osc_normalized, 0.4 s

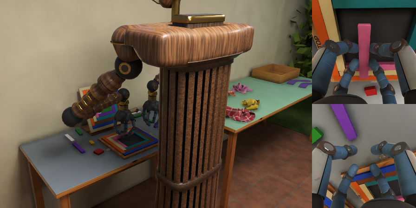R 473 -233 862, 0 3 -100, -38 92 3, 47, tips 0 -34 179, 34 0 179, 0 33 179, -34 1 178. L 468 12 854, -2 1 -100, -72 -69 1, 36, tips 0 28 178, 28 0 178, 1 -28 178, -27 0 178. Base. Camera -905 949 1715, 70 -62 -36, -66 -75 1

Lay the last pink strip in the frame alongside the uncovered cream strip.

[0.042, -0.475, -0.002, -0.035, -0.010, 0.426, 0.52, 0.000, 0.000, 0.000, 0.000, 0.000, 0.000, 0.000, 0.000, 0.000, 0.000, 0.000, 0.000, 0.073, -0.127, -0.002, -0.005, -0.010, 0.012, 0.79, 0.000, 0.000, 0.000, 0.000, 0.000, 0.000, 0.000, 0.000, 0.000, 0.000, 0.000, 0.000, 0.000, 0.000, 0.000]
